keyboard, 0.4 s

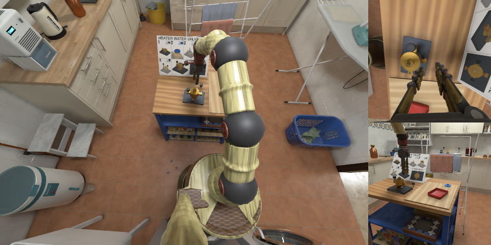R 94 814 710, 0 100 1, -9 -1 100, 34. Camera 956, 0 91 40, 100 0 0

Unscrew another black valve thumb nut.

> a39 r16 s37 e39
